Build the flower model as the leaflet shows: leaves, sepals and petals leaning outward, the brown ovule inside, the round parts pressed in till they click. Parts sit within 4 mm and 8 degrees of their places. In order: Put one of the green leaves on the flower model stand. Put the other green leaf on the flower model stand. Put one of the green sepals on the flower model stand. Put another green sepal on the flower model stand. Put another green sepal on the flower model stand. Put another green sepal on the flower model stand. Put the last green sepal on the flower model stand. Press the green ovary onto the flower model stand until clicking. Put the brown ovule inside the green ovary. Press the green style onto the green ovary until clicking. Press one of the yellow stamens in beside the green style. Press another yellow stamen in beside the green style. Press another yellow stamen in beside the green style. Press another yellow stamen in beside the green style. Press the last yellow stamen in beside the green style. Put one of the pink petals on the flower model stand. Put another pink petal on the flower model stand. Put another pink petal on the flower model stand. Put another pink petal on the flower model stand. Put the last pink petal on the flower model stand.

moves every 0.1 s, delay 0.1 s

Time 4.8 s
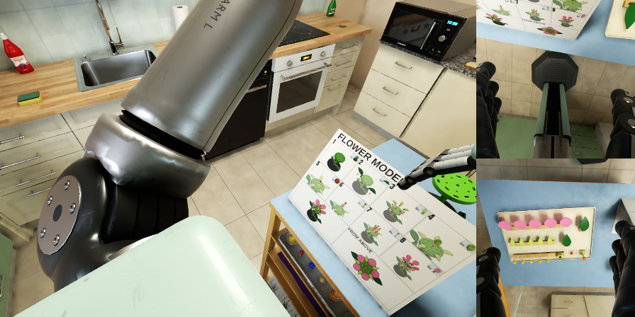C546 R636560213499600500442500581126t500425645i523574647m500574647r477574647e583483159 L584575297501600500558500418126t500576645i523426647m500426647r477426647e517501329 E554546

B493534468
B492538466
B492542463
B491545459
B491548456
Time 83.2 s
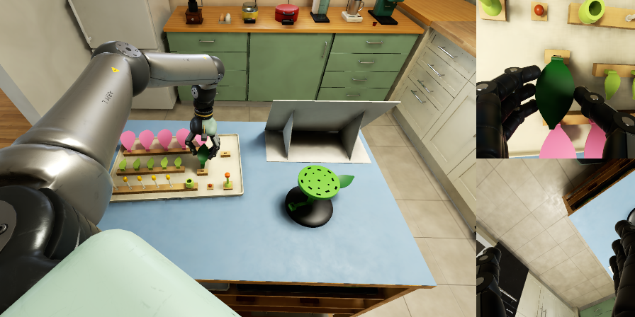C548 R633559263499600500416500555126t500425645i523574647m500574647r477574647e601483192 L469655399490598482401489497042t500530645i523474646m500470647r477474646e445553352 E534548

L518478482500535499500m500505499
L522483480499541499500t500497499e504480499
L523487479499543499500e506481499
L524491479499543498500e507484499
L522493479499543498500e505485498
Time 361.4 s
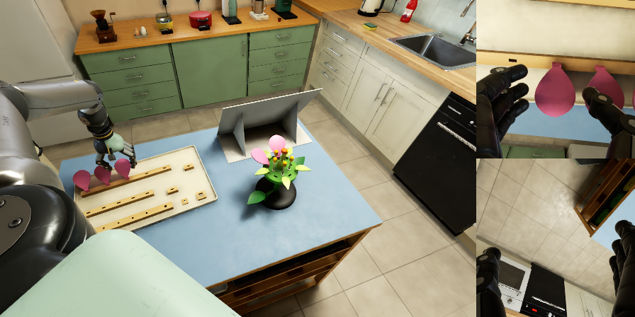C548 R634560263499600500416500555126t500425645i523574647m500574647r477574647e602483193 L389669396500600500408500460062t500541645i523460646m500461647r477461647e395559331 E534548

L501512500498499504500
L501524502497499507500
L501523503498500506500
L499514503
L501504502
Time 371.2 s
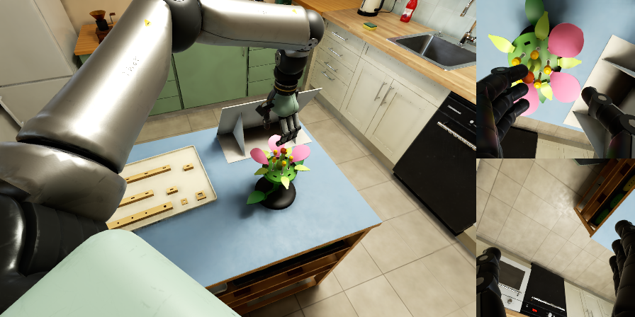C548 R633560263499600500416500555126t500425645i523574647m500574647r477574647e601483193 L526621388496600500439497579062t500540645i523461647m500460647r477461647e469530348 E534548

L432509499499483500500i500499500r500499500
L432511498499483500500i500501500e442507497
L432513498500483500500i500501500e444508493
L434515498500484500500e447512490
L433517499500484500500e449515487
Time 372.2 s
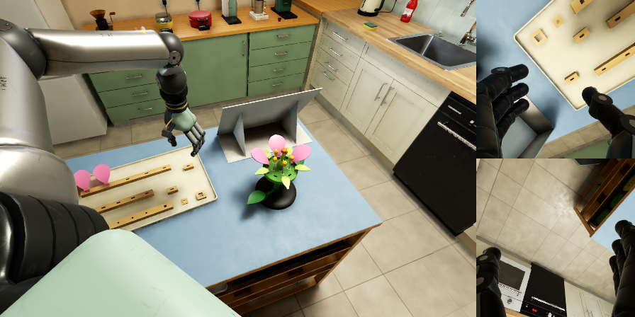C548 R634559263499600500416500555126t500425645i523574647m500574647r477574647e602483193 L453637388499600498404499528062t500541645i523461647m500461647r477461646e407542338 E534548

L435521498501484500500
L436521498501484500500
L436522498500484501500
L436522499500484501500
L437522499501485500500
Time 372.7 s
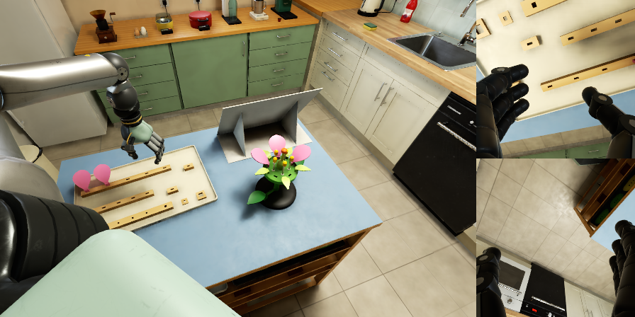C548 R634559263499600500416500555126t500425645i523574647m500574647r477574647e602483193 L418650388500600499400500497062t500541645i523461647m500461647r477461646e391552326 E534548

L438522498501485500500
L438523498501484501500
L444521498501486501500
L451519499501488501500
L464516499502491501500e506509506
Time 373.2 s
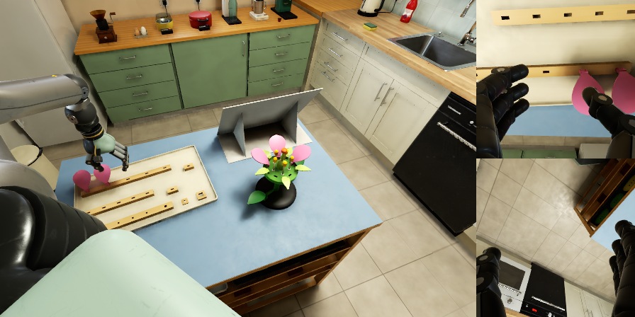C548 R634559263499600500416500555126t500425645i523574647m500574647r477574647e602483193 L384663388500600499405500469062t500541645i523461647m500461647r477461646e388556323 E534548

L476512499501494501500e506510505
L485507498
L496501499501499500500
hold
hold
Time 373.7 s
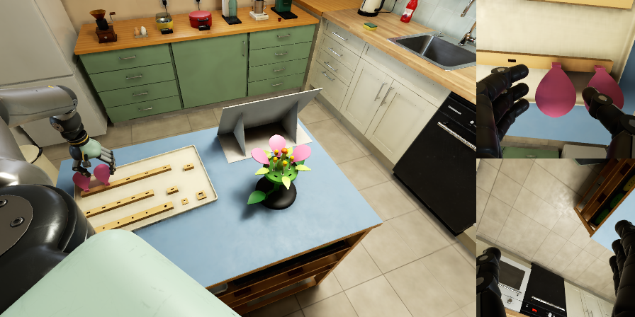C548 R634559263499600500416500555126t500425645i523574647m500574647r477574647e602483193 L372669388500600499409500459062t500541645i523461647m500461647r477461646e390559325 E534548

hold
hold
L502499499
L504499499
hold
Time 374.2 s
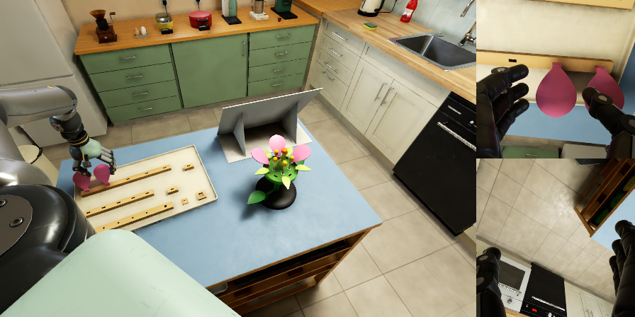C548 R634559263499600500416500555126t500425645i523574647m500574647r477574647e602483193 L373669388500600500409500459062t500541645i523461647m500461647r477461646e390559325 E534548

hold
L500501499
L500512501498498504500
L500523502497497508500
L500523504498498506500
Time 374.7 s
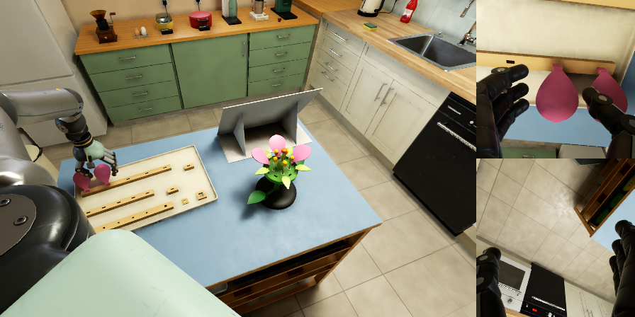C548 R634559263499600500416500555126t500425645i523574647m500574647r477574647e602483194 L373673389496600498409496458062t500541645i523461647m500461647r477461646e392560328 E534548

L499515503
L501505502
L502497501
L500493502
L497492503
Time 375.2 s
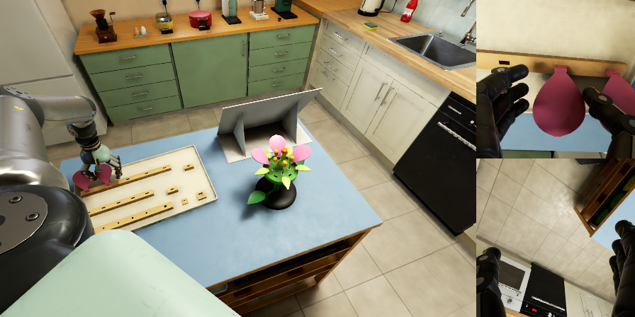C548 R634559263499600500416500555126t500425645i523574647m500574647r477574647e602483193 L373678391493600497410492457062t500541645i523461647m500461647r477461646e398565332 E534548

L496492505
L496493505t500498500i500502500m500502500r500502500
L497495502i500501500m500501500r500501500
L497497498t500494499i500503500m500503500r500503500
L498498497t500499500i500501500m500501500r500501500
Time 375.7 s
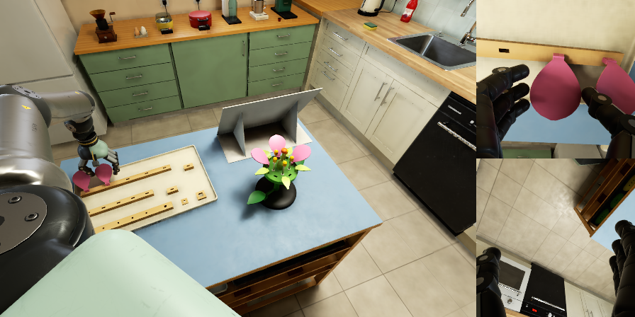C548 R634559263499600500416500555126t500425645i523574647m500574647r477574647e602483193 L371675393493600497410492457060t500539645i523462647m500462647r477462646e400565334 E534548

Lm500501500r500501500
Li500502500r500502500
Lt500498500i500501500r500501500
Lt500494500i500502500m500503500r500502500
Lt500493499i500502500r500502500
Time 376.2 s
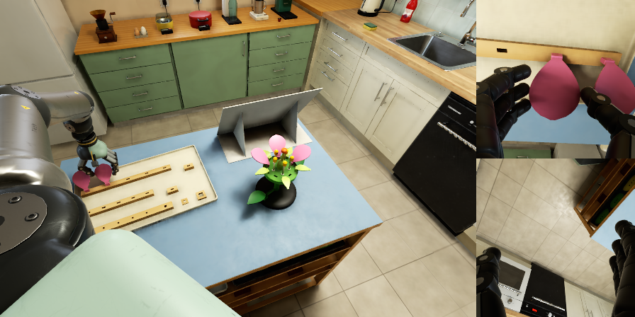C548 R634559263499600500416500555126t500425645i523574647m500574647r477574647e602483193 L371675393493600497410492457058t500538645i523464647m500462647r477463646e400565334 E534548

Li500503500m500504500r500503500
L501495498t500495499i500503499m500506499
L501490499m500507499r500503499
L501485499m500505500r500502500
L502483499t500497500r500501500
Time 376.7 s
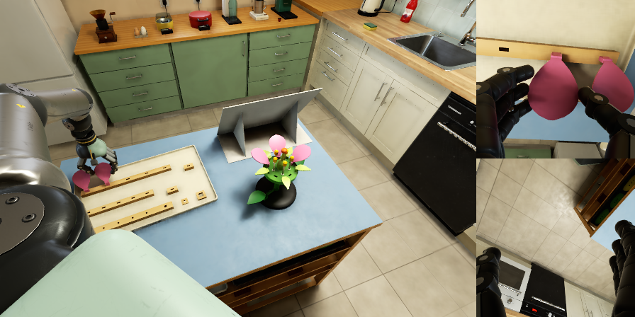C548 R634559263499600500416500555126t500425645i523574647m500574647r477574647e602483193 L371673393493600497410492457056t500535645i523468646m500462647r477467646e400564333 E534548

L502488499t500498500r500499500
Lt500499500i500499501m500504499
L500498498
Lr500499500
L502497498500501500500i500499500
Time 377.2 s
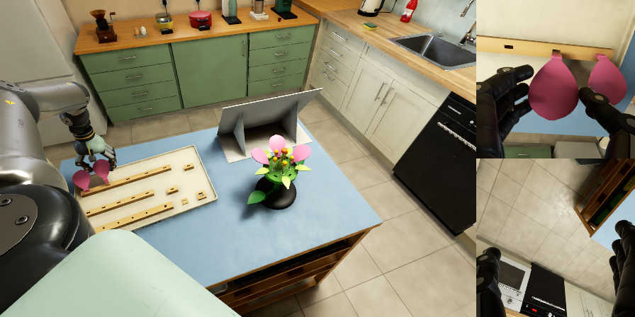C548 R634559263499600500416500555126t500425645i523574647m500574647r477574647e602483193 L371669394493600497410492457056t500536645i523467647m500462647r477466646e398562332 E534548

L510490497500504500500
L521481495500509500500i500500499m500505500
L536475493500516499500t500497500i500501500
L548472491499521499500t500496500r500501500
L556470490499525499500i500501500
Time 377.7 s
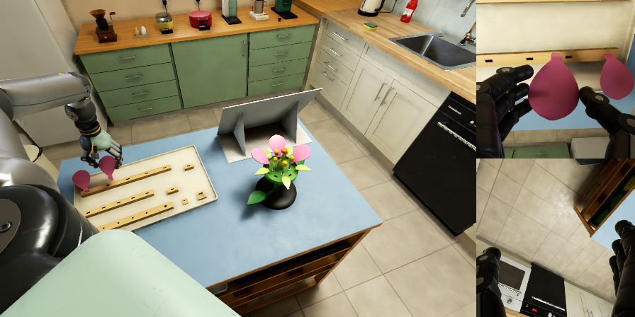C548 R634559263499600500416500555126t500425645i523574647m500574647r477574647e602483193 L383661392493600498404492474056t500536645i523467646m500462647r477466646e392557327 E534548

L558470490499526499500
L560471490499527499500t500497499m500504499
L560472490499526499500t500498499i500499500r500499500
L560472489499527499500
L559473489499526499500t500499500m500503500
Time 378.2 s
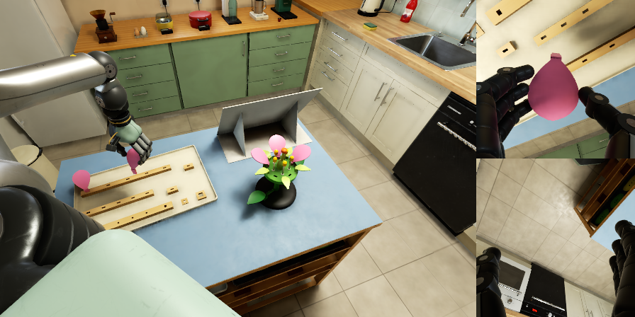C548 R634559263499600500416500555126t500425645i523574647m500574647r477574647e602483193 L414645387493600501403493523056t500536645i523467646m500462647r477467646e388554323 E534548

Re500499502 L551476491499522499500t500498500m500504500e514488514
L545480492499520499500t500496500i500501500m500505500r500501500e516483514
L542480493499519499500t500494499m500506499e517482515
L549479491498522499500e522480518
L557476490499525499500t500496499m500505499e529477521
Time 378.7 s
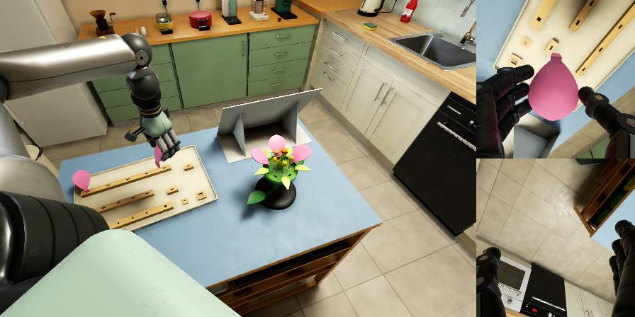C548 R634560263499600500417500555126t500425645i523574647m500574647r477574647e602483193 L441634383494600503421494561056t500536645i523468646m500462647r477467646e394548330 E534548

L561475490499527499500t500497500m500504500e533478522
L562475489499528499500t500498500i500499500r500499500e537475521
L562476489499528499500t500499500m500504500e543472520
L561477490499528499500e545473517
L563479489499528499500e551469514
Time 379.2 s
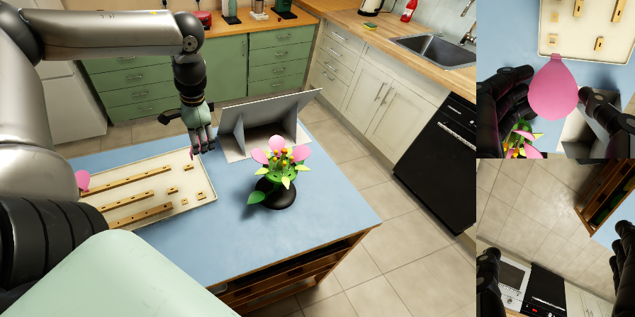C548 R634560263499600500416500555126t500425645i523574647m500574647r477574647e601482193 L474621378497600504461495592056t500536645i523467646m500462647r477466646e411535340 E534548

L563481489499528500500e554470511
L562482490499528500500t500497499m500505499e554478509
L563484490499529499500i500501500r500501500e555483506
L564488489499529499500e558486503
L563492489499529500500t500496500m500505500e560491500
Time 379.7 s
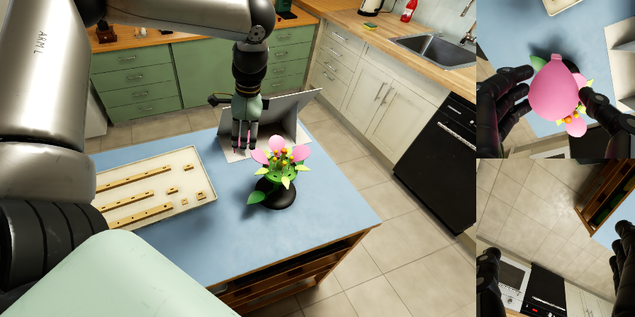C548 R634560263499600500416500555126t500425645i523574647m500574647r477574647e601482193 L509611372498600503515497599056t500536645i523467646m500462646r477466646e440521345 E534548

L563499490499529500500e562496497
L564507490499529499500
L558520490500527499500t500497500m500504500
L550532491500523500500t500498500i500499500r500499500
L533541494500516500500
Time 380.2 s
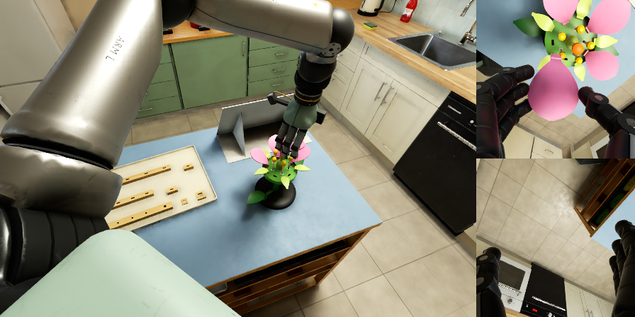C548 R633560263499600500416500555126t500425645i523574647m500574647r477574647e600482193 L542616367499600503563499578056t500536645i523468646m500462647r477467646e472520344 E534548

L518544496500509499500
L505537499501504499500
L499529500
L498515499
hold
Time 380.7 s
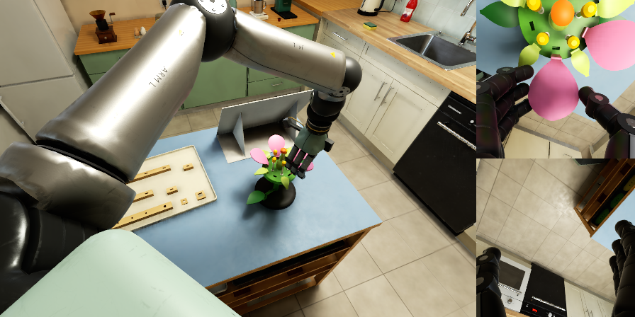C548 R633560263499600500416500555126t500425645i523574647m500574647r477574647e601482192 L550636366498600503572499569056t500536645i523467646m500462647r477466646e485532343 E534548

hold
hold
hold
hold
L497499501
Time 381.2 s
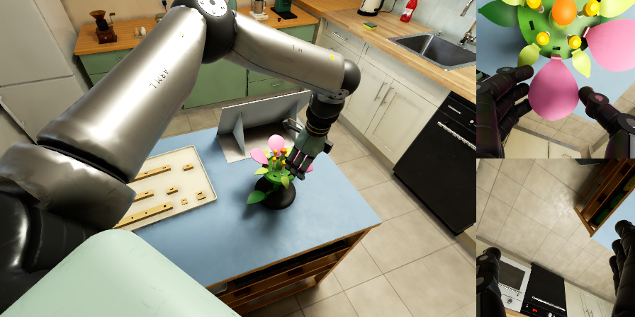C548 R633560263499600500416499555126t500425645i523574647m500574647r477574647e600482193 L550636366499600503572499569056t500536645i523467646m500462647r477466646e485533344 E534548

L496499501
L496499500
hold
hold
L499500500
L498503501
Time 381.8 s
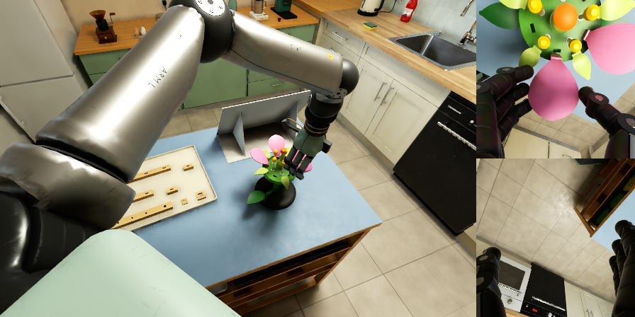C548 R633560263499600500416500555126t500425645i523574647m500574647r477574647e601482193 L549636366499600503572499569056t500536645i523467646m500462647r477466646e485533344 E534548

L496505502
L496504502
L498502501
L499502500
L499502499
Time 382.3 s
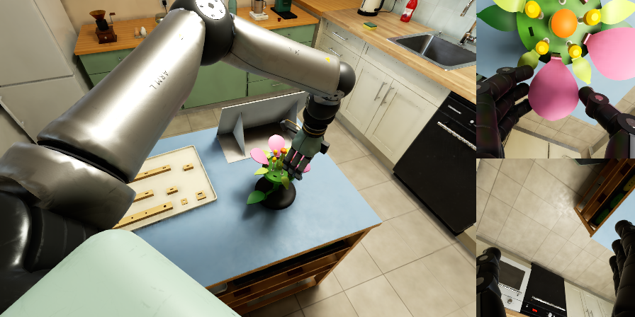C548 R633560263499600500416500555126t500425645i523574647m500574647r477574647e601482193 L549638367499600503572499569056t500536645i523467646m500462647r477466646e485534344 E534548

L498503499
L498504499
L498503500
hold
hold
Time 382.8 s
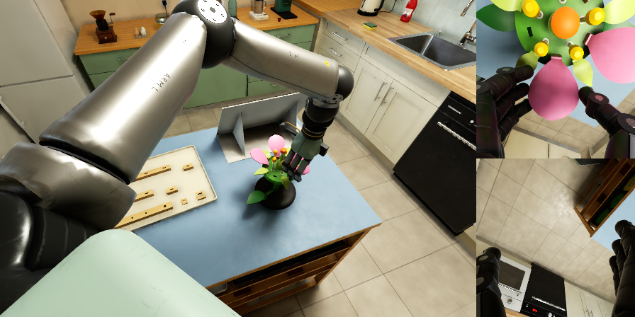C548 R633560263499600500416500555126t500425645i523574647m500574647r477574647e601482193 L549640367499600503572499569056t500536645i523467646m500462647r477466646e485535344 E534548

hold
hold
L498502499
L498504500
L498504500
L498503499t500498500m500503500
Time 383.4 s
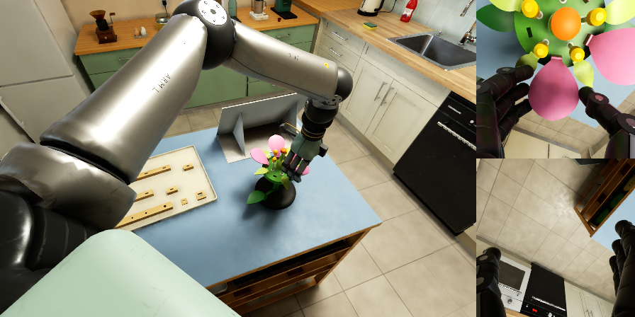C548 R633560263499600500416500555126t500425645i523574647m500574647r477574647e601482193 L549641367499600503572499569056t500536645i523467646m500462647r477466646e485536345 E534548

L498502499t500499500m500501500
Lt500501500m500499500
Li500499500r500499500
Lt500501500i500498500m500499500r500498500
Lt500502500m500499500
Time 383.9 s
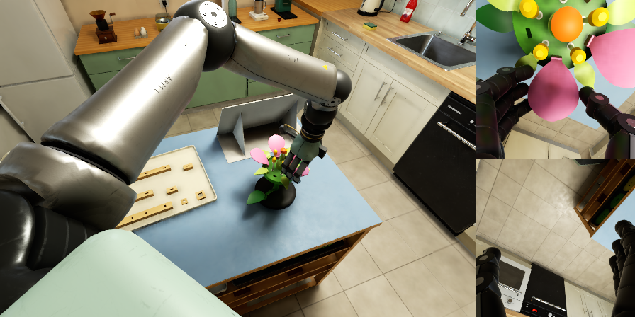C548 R633560263499600500416500555126t500425645i523574647m500574647r477574647e601482193 L548642367499600503572499569058t500537645i523467646m500461647r477466646e485537345 E534548

Lt500504500i500496500m500497500r500496500
Lt500506500i500493500m500495500r500494500
L499499499i500493500m500496500r500494500
Lm500499500
Lm500501500
